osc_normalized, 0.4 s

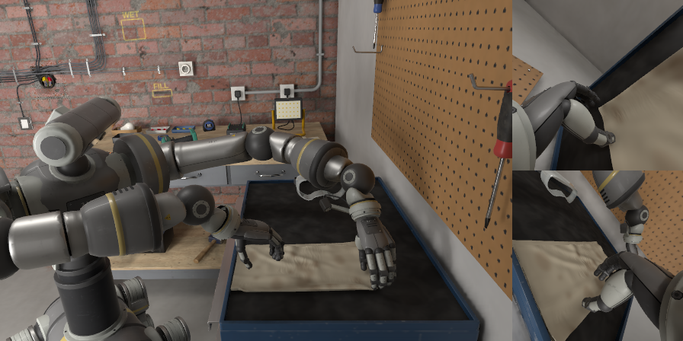R 646 208 61, 9 15 -98, 30 94 17, 43, tips 13 12 105, 18 67 105, 3 67 106, -11 68 102, -23 69 92. L 810 360 23, 12 -5 -99, -78 61 -13, 59, tips 12 -4 104, 18 -75 105, 4 -76 105, -11 -76 102, -23 -74 92. Camera 1143 -222 508, -71 61 -36, 67 74 -5

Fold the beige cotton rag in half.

[0.000, 0.000, 0.000, 0.000, 0.000, 0.000, -0.06, 0.000, 0.000, 0.000, 0.000, 0.000, 0.000, 0.000, 0.000, 0.000, 0.000, 0.000, 0.000, 0.000, 0.000, 0.000, 0.000, -0.001, -0.035, 0.000, 0.000, 0.000, -0.48, 0.000, 0.000, 0.000, 0.000, 0.000, 0.000, 0.000, 0.000, 0.000, 0.000, 0.000, 0.000, 0.000, 0.000, 0.000]
